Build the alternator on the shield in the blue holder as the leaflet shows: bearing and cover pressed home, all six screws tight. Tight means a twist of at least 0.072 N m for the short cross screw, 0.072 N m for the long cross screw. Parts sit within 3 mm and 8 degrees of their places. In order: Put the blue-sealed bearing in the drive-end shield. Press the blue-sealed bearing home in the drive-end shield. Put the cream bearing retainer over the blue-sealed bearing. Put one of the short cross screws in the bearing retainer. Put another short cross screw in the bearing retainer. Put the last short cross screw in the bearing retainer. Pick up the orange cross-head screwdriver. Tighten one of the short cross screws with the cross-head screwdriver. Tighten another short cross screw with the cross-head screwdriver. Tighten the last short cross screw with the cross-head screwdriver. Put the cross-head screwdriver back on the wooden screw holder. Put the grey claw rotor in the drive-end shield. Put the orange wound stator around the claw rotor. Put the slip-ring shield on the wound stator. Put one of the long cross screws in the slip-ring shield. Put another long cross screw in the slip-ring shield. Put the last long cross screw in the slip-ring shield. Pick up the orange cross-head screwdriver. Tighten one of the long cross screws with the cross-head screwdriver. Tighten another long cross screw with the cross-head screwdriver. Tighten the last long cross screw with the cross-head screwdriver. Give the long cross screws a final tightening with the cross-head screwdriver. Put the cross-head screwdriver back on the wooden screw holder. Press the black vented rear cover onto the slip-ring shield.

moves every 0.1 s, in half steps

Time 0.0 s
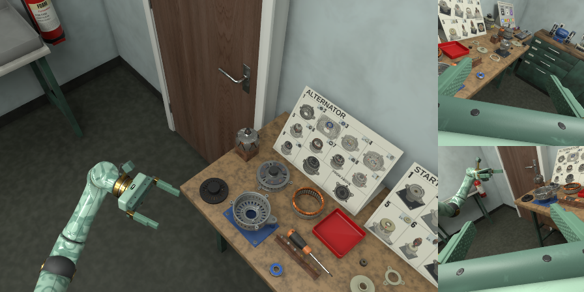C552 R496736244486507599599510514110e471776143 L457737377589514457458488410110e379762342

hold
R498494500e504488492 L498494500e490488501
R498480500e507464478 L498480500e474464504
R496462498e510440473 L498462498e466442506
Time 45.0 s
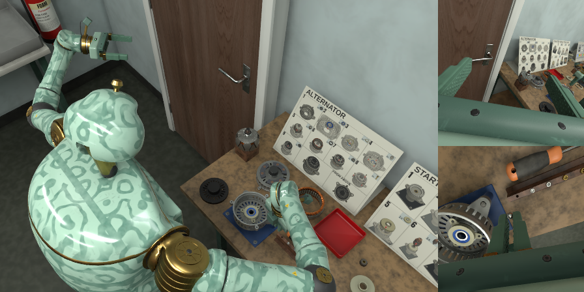C552 R541794388500600501552500414008e548723319 L412717530599514502504488401110e346732461

R448450539500548502500
R443466543500550502500
R441478542500550500500
R439490542500550500500
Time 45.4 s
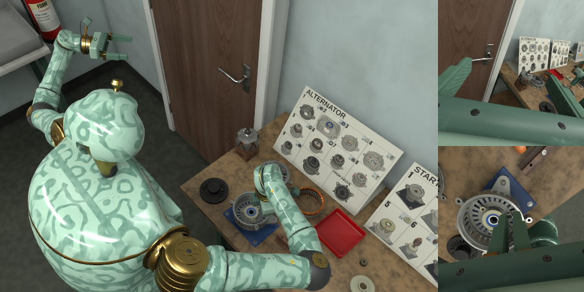C552 R527786398500600500512500401008e548724328 L412717530599514502504488401110e346732461

R437500544500550500500e484520557
R435514546502550500500e482512563
R437528546502546500500e480510561
R450544535502538502500e479514549
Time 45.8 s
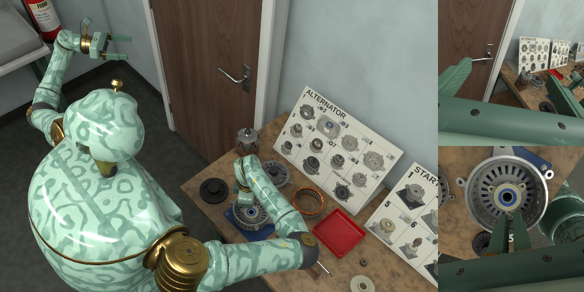C552 R515789407500600499481500402008e544727342 L412717530599514502504488401110e346731461

R465552522502528502500e480522531
R483546511502516500500e485516517
R496536504e493506510
R500518500e500500504
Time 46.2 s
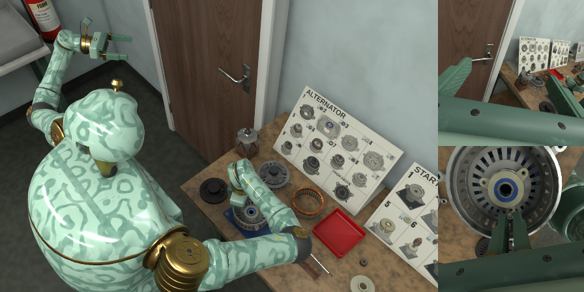C552 R510800410500600500467500406008e541730347 L412717530599514502504488401110e346731461

R500506498
hold
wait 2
R498506500
R498512500
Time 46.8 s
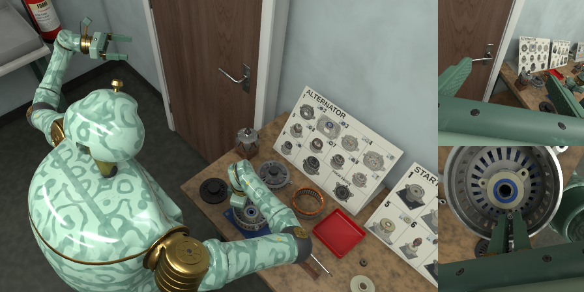C552 R510800410500600500467500406008e540730347 L412717530599514502504488401110e346732461

R498512498
R500510498
R500510500
R500508500
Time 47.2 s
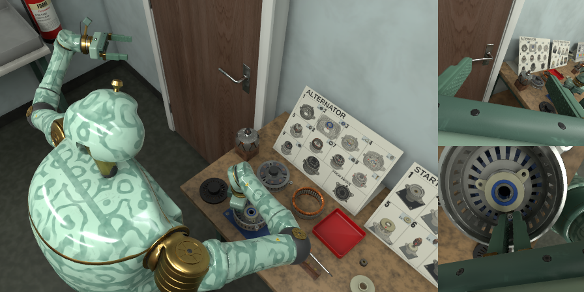C552 R510803410500600500467500406008e540732347 L412717530599514502504488401110e346732461

R500504500
hold
hold
R500500500500502500514
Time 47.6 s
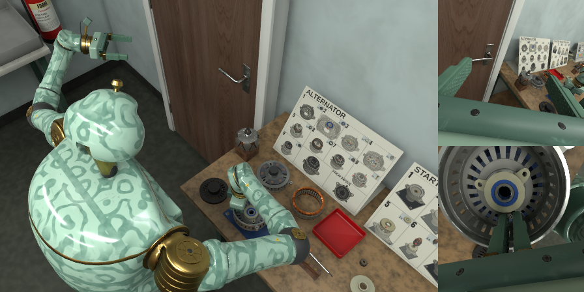C552 R510804410500600500467500406008e540732347 L412717530599514502504488401110e346732461

R500500500500502500509
hold
hold
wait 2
R500478498500498500500
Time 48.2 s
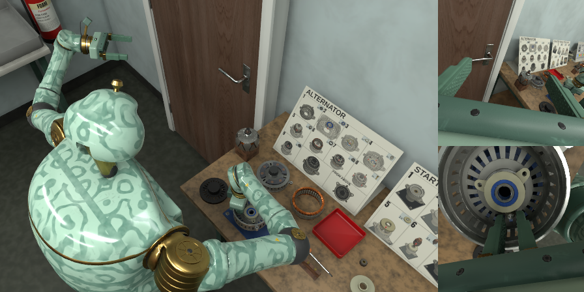C552 R510804410500600500466500406017e539732347 L412717530599514502504488401110e346732461

R504458494500494500500
R517450485500486500500
R534450472500476500500
R551458457498464500500
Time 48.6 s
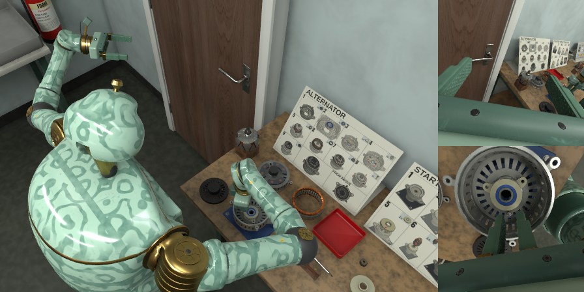C552 R513795408500600500474500403017e544726343 L412717531599514502504488401110e346732461

R561470448498456500500
R565482446498452500500
R563492446498450500500
R561500446498450500500
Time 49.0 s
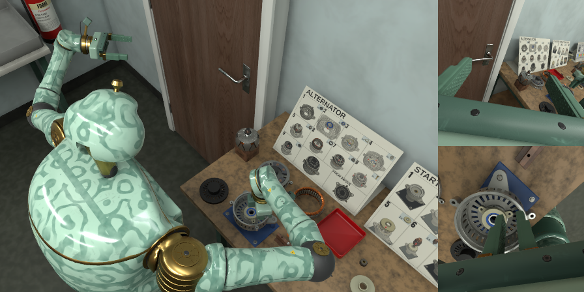C552 R527790396500600500512500401017e550717330 L412717530599514502504488401110e346732461

R561506448498450500500
R563516446498448500500
R563526446500450500500
R557540451500456500500
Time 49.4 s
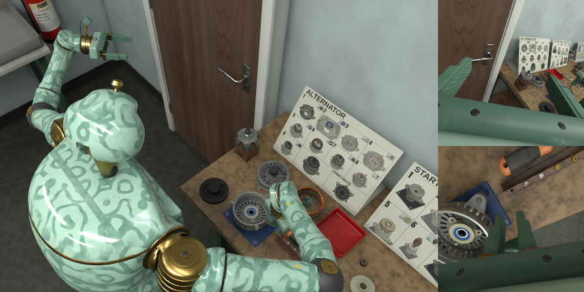C552 R541793385500600500548500412017e551714317 L412717530599514502504488401110e346732461

R549552459498464500500
R532546474500476498500
R513534487500486498500
R502518496
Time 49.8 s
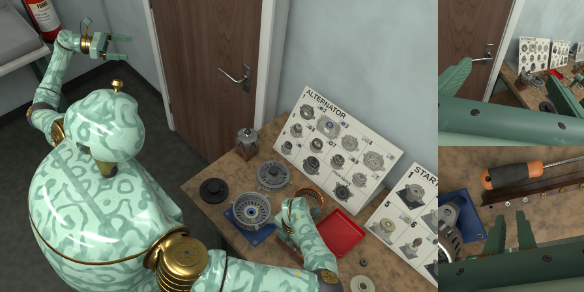C552 R548802379500600500564500423017e550716314 L412717530599514502504488401110e346732461

hold
R500500500500500500500
hold
hold
R505510508
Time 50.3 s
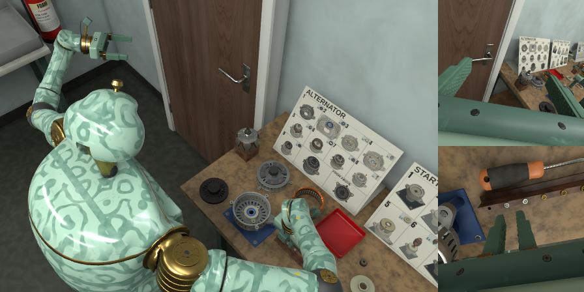C552 R548803378500600500565500424017e550716314 L412717530599514502504488401110e346732461

R511522515
R511526515
R507524510
R504520506
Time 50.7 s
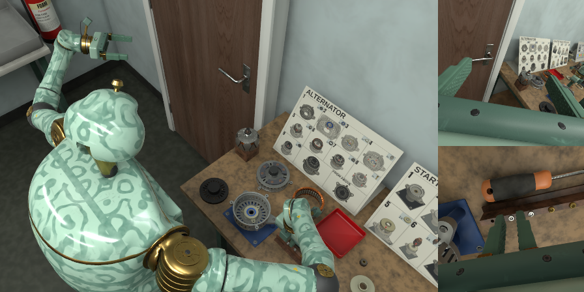C552 R550809382500600500565500424017e550720318 L412717530599514502504488401110e346732461

R502518500
hold
R500504500
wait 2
R500500500
R500498500500500500483
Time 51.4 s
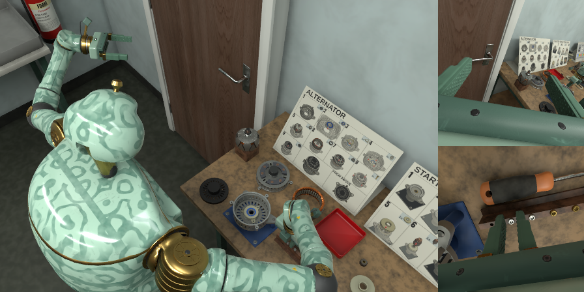C552 R551811382500600500565500424017e549721319 L412717530599514502504488401110e346732461

hold
hold
hold
hold
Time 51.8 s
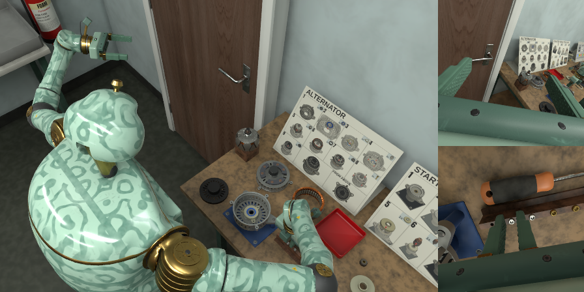C552 R551811382500600500565500424015e549721319 L412717530599514502504488401110e346732461

hold
hold
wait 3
R500494500
R500488500
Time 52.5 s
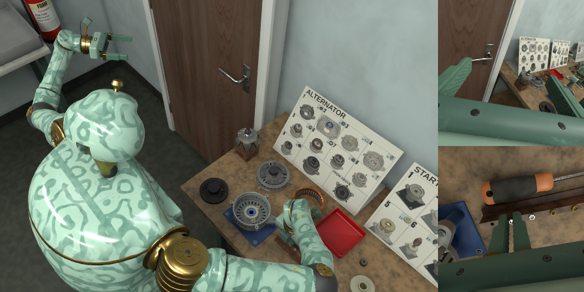C552 R551810382500600500565500424008e549721319 L412717530599514502504488401110e346732461

R500482498
R498476500
R498464502
R494454508
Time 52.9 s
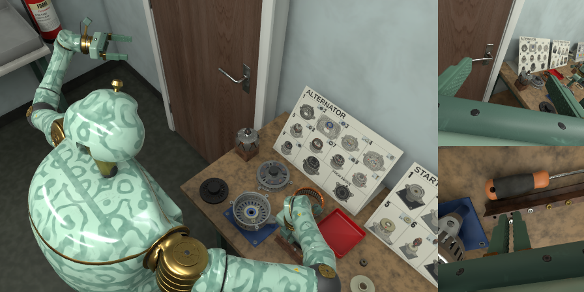C552 R550805382500600500565500424008e550718317 L412717530599514502504488401110e346732461

R480444525
R467438544
R454438561
R446446571e502476566
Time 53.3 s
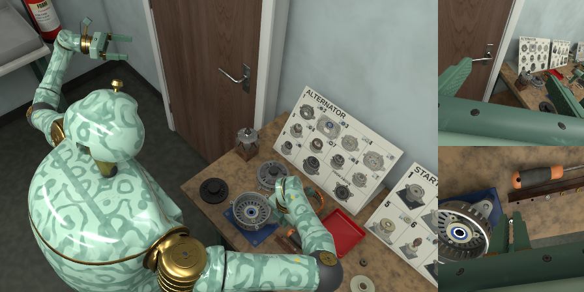C552 R542791393500600500565500424008e551713323 L412717530599514502504488401110e346732461

R441460577
R439474578
R443498573
R452520561502498500500
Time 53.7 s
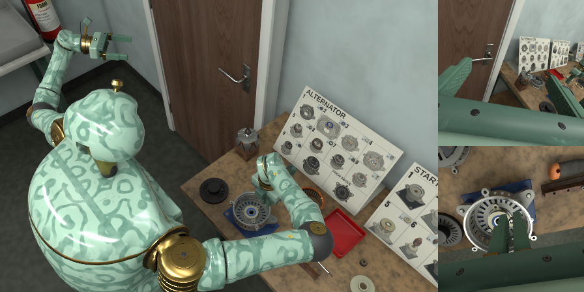C552 R530788409500600499565499424008e549711341 L412717531599514502504488401110e346732461

R467544540
R481556523
R491552509
R498538502
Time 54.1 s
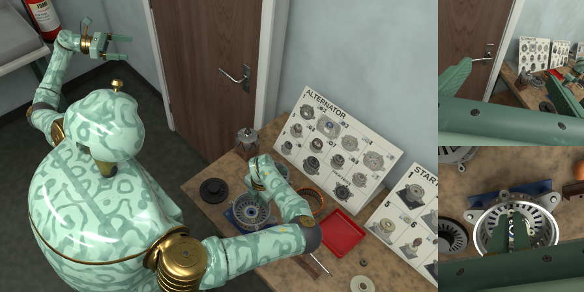C552 R526798413500600500565500424008e545719348 L412717530599514502504488401110e346732461

R500520498
R500506498
hold
hold
R500504500
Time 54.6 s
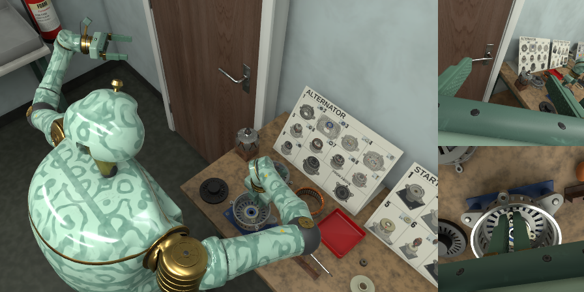C552 R526800413500600500565500424008e544720348 L412717530599514502504488401110e346732461

R500510500
R498512500
R500510500
R500508500
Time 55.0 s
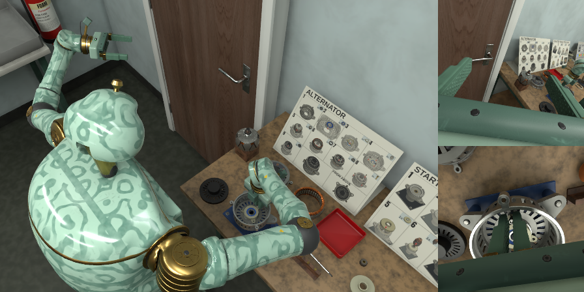C552 R526802413500600500565500424008e544721348 L412717530599514502504488401110e346732461

R500508498
R498506498
hold
hold
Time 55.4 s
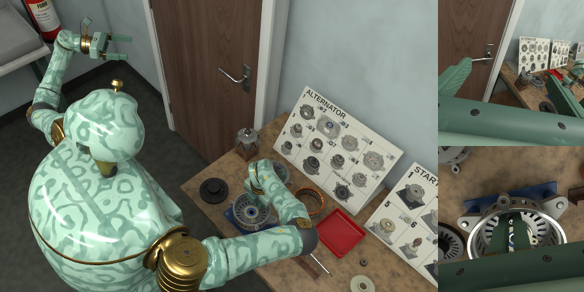C552 R526803413500600500565500424008e543722348 L412717531599514502504488401110e346732461

hold
hold
hold
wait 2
R500498498500500500514
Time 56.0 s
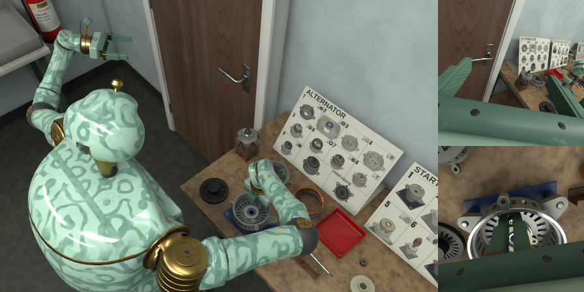C552 R526803413500600500565500424008e543722348 L412717530599514502504488401110e346732461

R500498498500500500509
hold
hold
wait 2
R500478500
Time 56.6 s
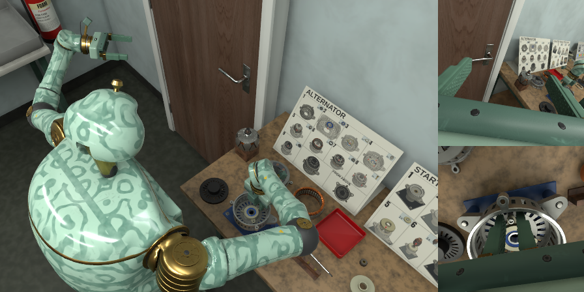C552 R526803413500600500565500424017e544722348 L412717530599514502504488401110e346732461

R500452498
R502426496
R507408490
R513404481500502500500
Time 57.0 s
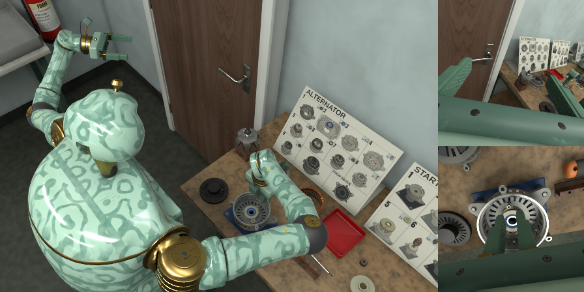C552 R527786412500600501565500424017e547714346 L412717531599514502504488401110e346732461

R520412469
R529436458
R535464446
R542498434
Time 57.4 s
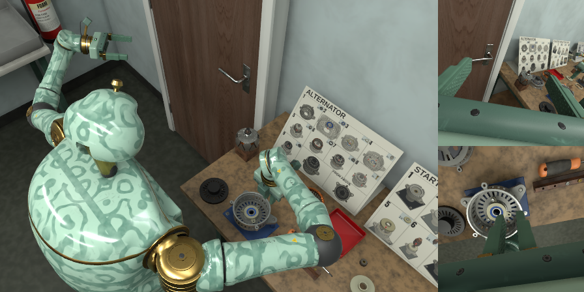C552 R533775404500600501565501424017e551705335 L412717530599514502504488401110e346732461

R546524429
R549546427498500500500
R546560429498500500500
R544570431
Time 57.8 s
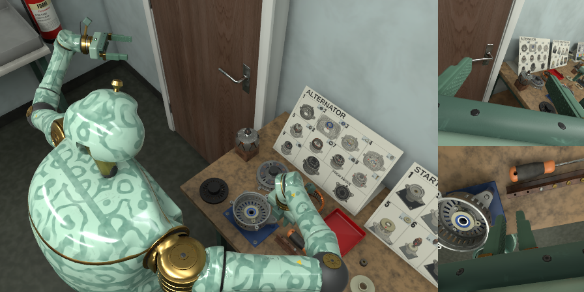C552 R544785387500600500565500424017e552708320 L412717530599514502504488401110e346732461

R542572434
R538572440
R533566448
R524550463
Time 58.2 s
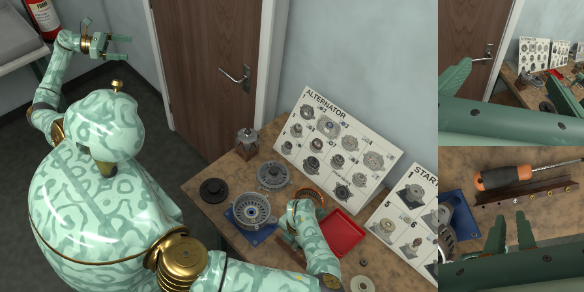C552 R551799376500600500565500424017e551713311 L412717530599514502504488401110e346732461

R515530477
R507514490
hold
hold
hold
